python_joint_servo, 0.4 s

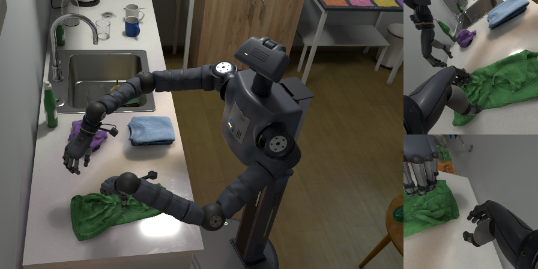R joints 74 30 -68 73 68 -62 7, 689 -124 119, 1 0 -100, 84 54 1, 30, tips 15 24 124, 21 69 125, 4 70 125, -13 70 121, -27 72 110. L joints 55 12 -31 74 66 -92 -46, 601 53 103, 0 -1 -100, -14 99 -1, 67, tips 15 -6 125, 21 -87 125, 4 -88 125, -13 -88 122, -27 -90 109. Torso joints 755. Base. Camera 917 1126 1434, -37 -65 -66, -91 41 11
right.servo_j([1.292, 0.515, -1.182, 1.267, 1.187, -1.079, 0.116])
right.gripper.move(0.030)
right.move_thumb(0.015, 0.024, 0.124)
right.move_index(0.021, 0.069, 0.125)
right.move_middle(0.004, 0.070, 0.125)
right.move_ring(-0.013, 0.070, 0.121)
right.move_little(-0.027, 0.072, 0.110)
left.servo_j([0.958, 0.215, -0.549, 1.284, 1.146, -1.604, -0.803])
left.gripper.move(0.067)
left.move_thumb(0.015, -0.006, 0.125)
left.move_index(0.021, -0.087, 0.125)
left.move_middle(0.004, -0.088, 0.125)
left.move_ring(-0.013, -0.088, 0.122)
left.move_little(-0.027, -0.090, 0.109)
torso.move(0.755)
base.move(0.000, 0.000, 0.000)

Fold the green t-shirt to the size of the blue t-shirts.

right.servo_j([1.290, 0.565, -1.159, 1.300, 1.252, -1.103, 0.032])
right.move_thumb(0.015, 0.025, 0.124)
right.move_middle(0.004, 0.069, 0.125)
left.servo_j([0.889, 0.234, -0.638, 1.400, 1.226, -1.606, -0.851])
left.gripper.move(0.078)
left.move_thumb(0.015, 0.000, 0.125)
left.move_index(0.021, -0.093, 0.125)
left.move_middle(0.004, -0.094, 0.125)
left.move_ring(-0.013, -0.094, 0.122)
left.move_little(-0.027, -0.094, 0.107)
